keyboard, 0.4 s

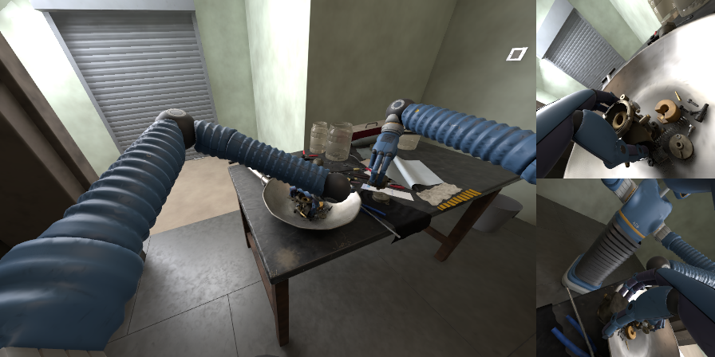R 368 360 533, -10 99 -10, -67 -14 -73, 57, tips 15 4 144, 25 77 143, 7 77 143, -9 36 57. L 121 496 551, -9 98 19, 44 21 -87, 76, tips 16 -6 143, 22 -98 142, 7 -97 142, -11 -98 137. Camera 538, -3 54 84, 100 6 0

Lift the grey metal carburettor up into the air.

R> x16 index 0 1 1 middle -1 1 1 L> a1 r62 w1 k1 x15 thumb -2 0 0 index 0 -1 0 ring 0 -3 0
